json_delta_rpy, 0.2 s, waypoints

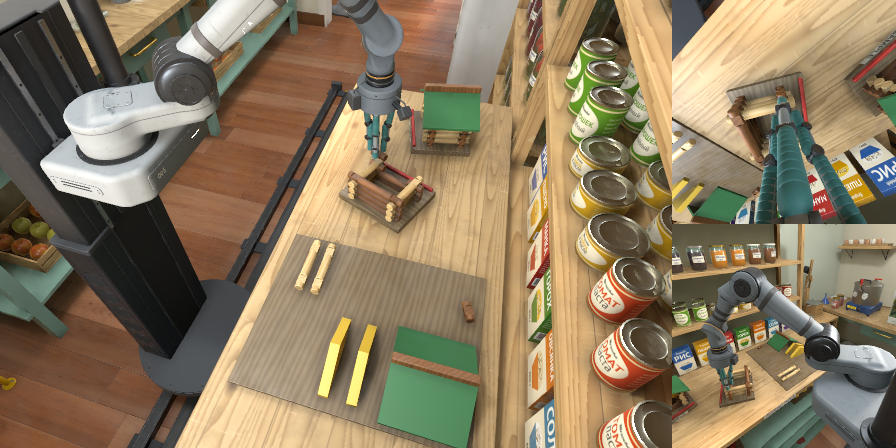R 509 343 114, 2 3 -100, -11 99 3, 23. Base. Camera 668 -496 814, -20 61 -76, 95 30 -1

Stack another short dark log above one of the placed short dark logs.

{"arm": {"position": {"x": -3.1, "y": 3.2, "z": -8.0}, "rotation": {"roll": 0.4, "pitch": 0.3, "yaw": 0.5}, "grip": 0.12}}
